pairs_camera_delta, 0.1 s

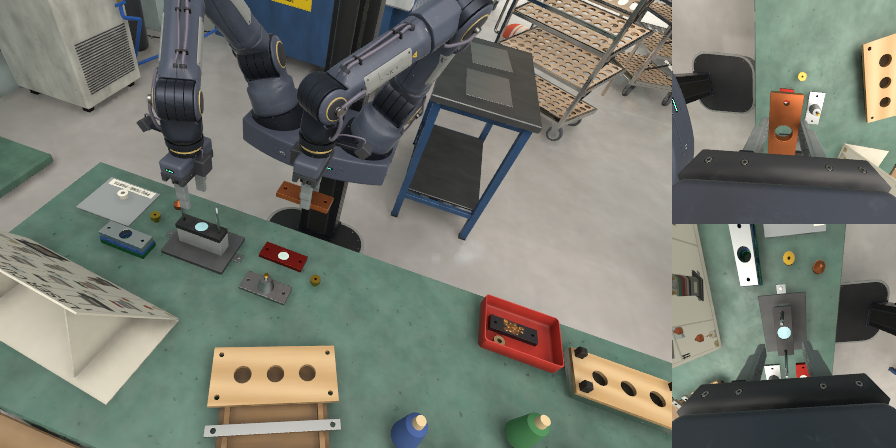R -309 -64 822, -16 67 72, 30 -67 68, 52. L -55 -60 794, -15 67 73, -30 67 -68, 42. Base. Camera 1576, 16 -67 -73

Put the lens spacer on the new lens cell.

R: position x=-21 y=-12 z=-16 rotation rx=+0.1 ry=+0.0 rz=+0.0 | L: position x=+0 y=-1 z=-1 rotation rx=+0.0 ry=-0.1 rz=+0.1 grip=-10 | base forward=+0 left=+0 turn_left=+0.0
